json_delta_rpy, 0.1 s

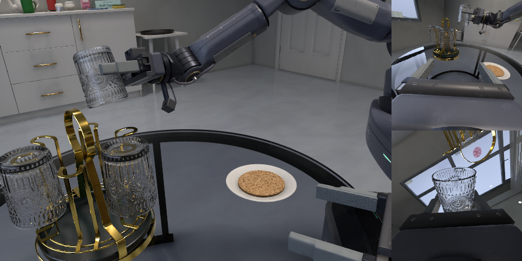R 747 161 264, 57 82 9, -79 51 35, 73. L 363 354 131, 93 -37 -7, -37 -93 -3, 110. Camera 432 692 387, 21 -90 -39, -98 -21 -4

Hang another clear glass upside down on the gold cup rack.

{"right": {"position": {"x": 1.0, "y": 10.5, "z": -2.9}, "rotation": {"roll": -2.6, "pitch": -4.1, "yaw": -0.1}, "grip": 0.58}}
